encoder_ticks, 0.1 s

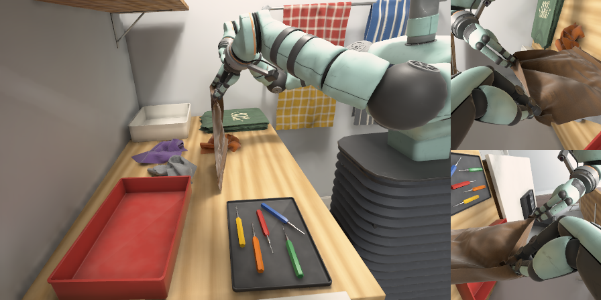R joints 70 37 -12 89 111 -101 -27, 601 -111 1098, 52 18 -83, -11 98 14, 0, tips 12 34 105, 18 41 105, 4 40 105. L joints 91 52 -54 90 112 -64 -28, 603 42 1099, 54 -11 -84, 5 99 -9, 0, tips 11 -43 103, 19 -38 104, 6 -43 106. Torso joints 210. Base. Camera 619 715 1258, -4 -90 -43, -100 6 -5
2844,2473,1911,3061,3305,896,1741,0,12,34,105,18,41,105,4,40,105,3087,2640,1432,3070,3321,1318,1730,0,11,-43,103,19,-38,104,6,-43,106,210,0,0,2048

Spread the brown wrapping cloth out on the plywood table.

2891,2440,1931,2974,3252,918,1642,0,16,62,90,15,23,96,5,30,100,3105,2604,1451,2981,3310,1317,1649,0,16,-64,91,15,-23,95,4,-33,100,209,0,0,2048
